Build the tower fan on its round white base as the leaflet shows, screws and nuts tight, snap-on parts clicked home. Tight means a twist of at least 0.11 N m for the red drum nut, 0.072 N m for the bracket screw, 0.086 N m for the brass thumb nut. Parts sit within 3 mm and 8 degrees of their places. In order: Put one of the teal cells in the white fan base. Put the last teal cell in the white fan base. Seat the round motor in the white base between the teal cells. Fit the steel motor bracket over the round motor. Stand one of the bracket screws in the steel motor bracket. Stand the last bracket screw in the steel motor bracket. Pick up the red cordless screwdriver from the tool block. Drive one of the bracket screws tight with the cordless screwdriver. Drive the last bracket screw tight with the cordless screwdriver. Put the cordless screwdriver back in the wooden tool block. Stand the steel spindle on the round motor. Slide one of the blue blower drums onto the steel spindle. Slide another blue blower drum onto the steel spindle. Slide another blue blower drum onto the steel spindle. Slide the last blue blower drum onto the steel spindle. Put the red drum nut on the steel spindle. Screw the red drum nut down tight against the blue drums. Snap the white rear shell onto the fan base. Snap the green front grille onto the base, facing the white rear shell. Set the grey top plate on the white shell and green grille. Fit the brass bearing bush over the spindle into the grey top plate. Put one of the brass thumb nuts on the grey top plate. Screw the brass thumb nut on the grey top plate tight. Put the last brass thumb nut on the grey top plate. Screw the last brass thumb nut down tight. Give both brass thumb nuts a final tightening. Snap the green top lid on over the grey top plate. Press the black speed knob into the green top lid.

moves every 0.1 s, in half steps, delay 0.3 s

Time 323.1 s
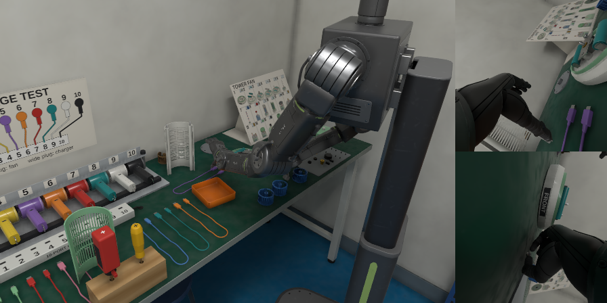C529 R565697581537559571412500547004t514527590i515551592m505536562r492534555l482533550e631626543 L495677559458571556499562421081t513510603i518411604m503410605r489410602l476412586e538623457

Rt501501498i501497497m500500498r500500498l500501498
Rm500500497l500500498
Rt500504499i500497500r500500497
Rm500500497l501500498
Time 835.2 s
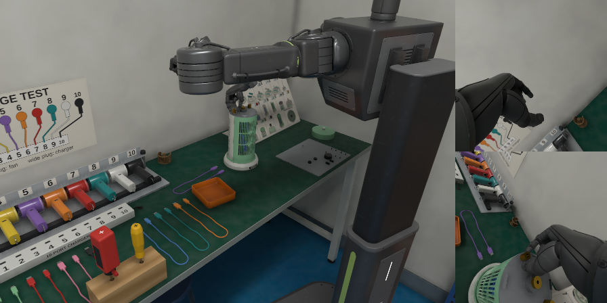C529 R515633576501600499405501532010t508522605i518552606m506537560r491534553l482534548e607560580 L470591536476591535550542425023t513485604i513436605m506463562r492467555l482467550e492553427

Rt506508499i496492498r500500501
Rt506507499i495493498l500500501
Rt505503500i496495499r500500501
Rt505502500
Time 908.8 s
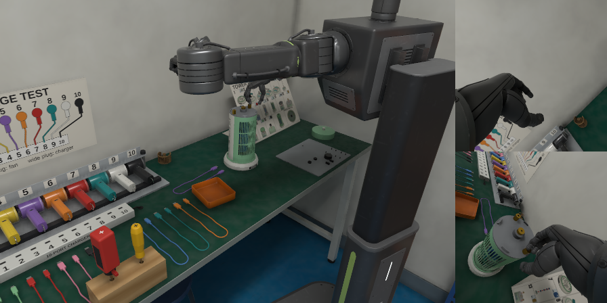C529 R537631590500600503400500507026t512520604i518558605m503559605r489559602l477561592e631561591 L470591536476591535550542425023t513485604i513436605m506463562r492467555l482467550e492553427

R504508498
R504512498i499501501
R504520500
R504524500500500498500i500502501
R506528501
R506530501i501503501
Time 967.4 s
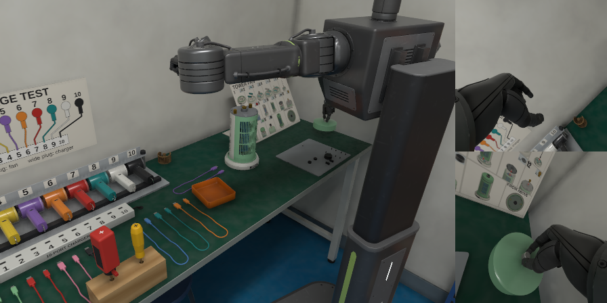C529 R634675652500600500481500598003t513528604i514549606m506537554r491535549l482535544e677587581 L470591536476591535550542425023t513485604i513436605m506463562r492467555l482467550e492553427

R446404463500484500500
R435384456500482500500
R431376452500480500500
R429374451500478502500
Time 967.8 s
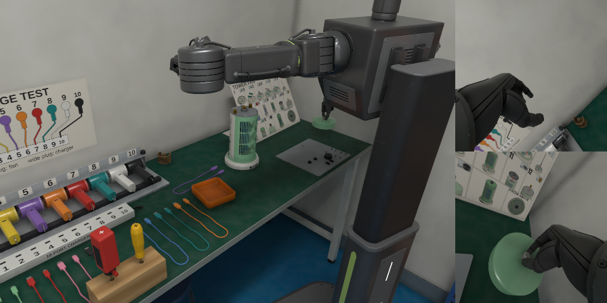C529 R631670650500600500478500598003t513528604i513549606m506537553r492536547l482535543e679586581 L470591536476591535550542425023t513485604i513436605m506463562r492467555l482467550e492553427

R429374451500478502500e517448510
R429374451500478500500
R429374449500478500500
R429372449498478500500
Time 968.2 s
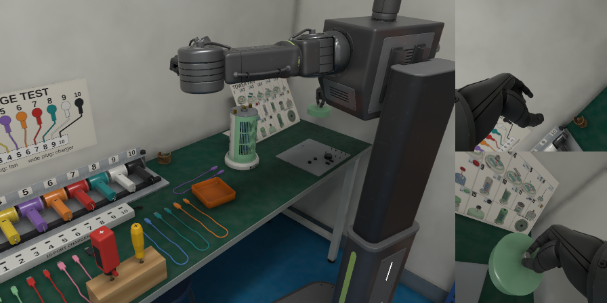C529 R619651643500600501467499595003t513528604i513549606m506537553r492536547l482535543e685578582 L470591536476591535550542425023t513485604i513436605m506463562r492467555l482467550e492553427

R427376449498478500500
R424384447500476500500
R414404444500476502500
R403430436500478502500e449482526
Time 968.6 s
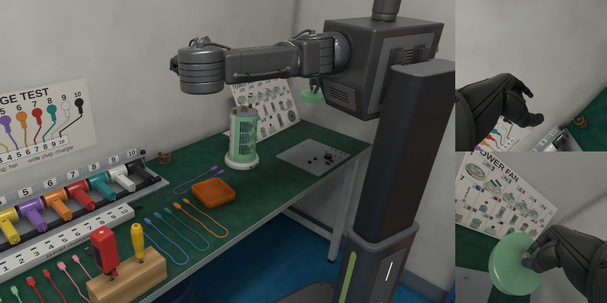C529 R608631635500600502456499590003t513528604i513549606m506537553r492536547l482535543e686570583 L470591536476591535550542425023t513485604i513436605m506463562r492467555l482467550e492553427

R392456429500478500500e430490530
R384478422500478500500
R379490417500478500500
R375496415500478502500
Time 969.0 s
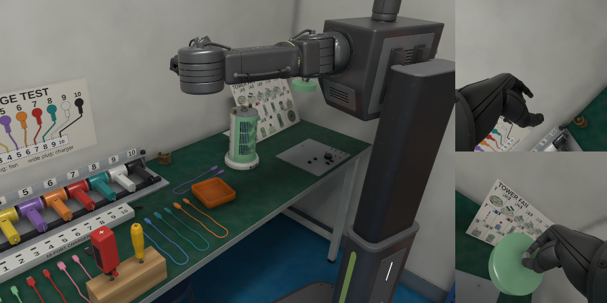C529 R593616626499600502445498584003t513528604i513549606m506537553r492536547l482535543e682566586 L470591536476591535550542425023t513485604i513436605m506463562r492467555l482467550e492553427

R375496417500478502500
R375498417500478502500e386508513
R377498417500478502500t501509497i501491497
R377498417502480502500t501510497i502490497
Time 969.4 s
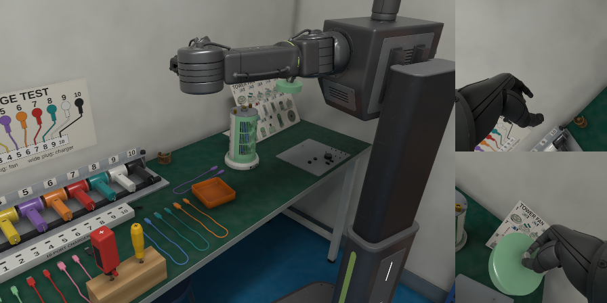C529 R573614613499600502436498576003t513528604i513549606m506537553r492536547l482535543e667567591 L470591536476591535550542425023t513485604i513436605m506463562r492467555l482467550e492553427

R377496417502480502500t501512496i502489496
R377498415502478502500t501513496i502487496
R379500417500478502500i502487495e382502476
R384502422500480502500
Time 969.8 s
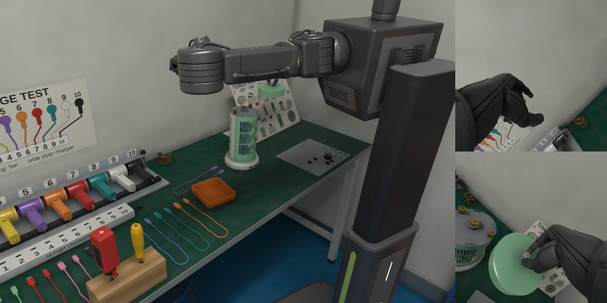C529 R552614600499600502427498568003t513528604i513549606m506537553r492536547l482535543e649569592 L470591536476591535550542425023t513485604i513436605m506463562r492467555l482467550e492553427

R407514435500484502500
R439534455502488502500
R469540476
hold
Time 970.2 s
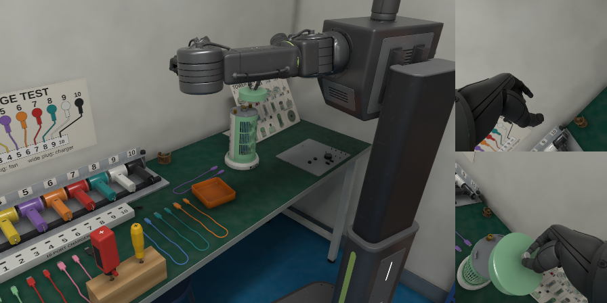C529 R532615587498600501419498559002t513528604i513549606m506537553r492536547l482535543e629570589 L470591536476591535550542425023t513485604i513436605m506463562r492467555l482467550e492553427

R500514498
Rt501509497i501491497
Rt501506498i501494498l500500501
Rm500500501r500499501
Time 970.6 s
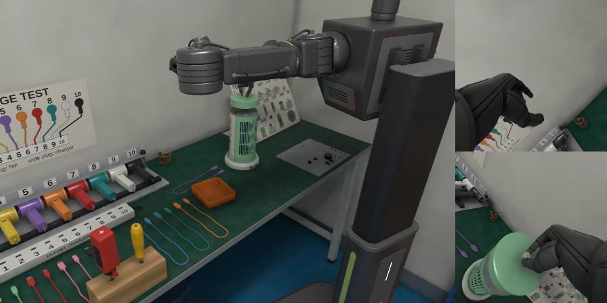C529 R526620583498600502417497556002t513528604i513549606m506537553r492536547l482535543e621573586 L470591536476591535550542425023t513485604i513436605m506463562r492467555l482467550e492553427

Rm500500502r500499502l501499502
R504502498
R504506498
R506512499498500502500
